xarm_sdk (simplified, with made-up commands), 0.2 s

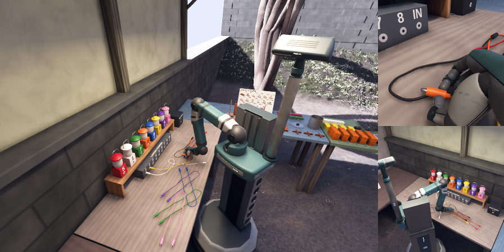R 149 -430 758, 53 -36 -77, -55 -84 1, 1, tips 17 34 106, 19 58 106, 6 44 68. Base. Camera 815 560 1752, -51 -70 -51, -82 58 2
arm.set_servo_cartesian([149.0, -430.4, 757.6, 179.5, -39.8, -32.9])
arm.set_gripper_position(13)
arm.move_thumb(17.5, 34.2, 106.0)
arm.move_index(18.8, 57.5, 106.0)
arm.move_middle(6.4, 43.8, 67.5)
base.move(0.0, 0.0, 0.0)

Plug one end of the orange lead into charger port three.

arm.set_servo_cartesian([149.0, -429.5, 758.5, 179.6, -39.8, -33.0])
arm.set_gripper_position(0)
arm.move_thumb(17.5, 39.2, 104.0)
arm.move_index(18.8, 54.5, 106.0)
arm.move_middle(6.4, 43.8, 67.6)
base.move(-0.1, 0.0, 0.0)
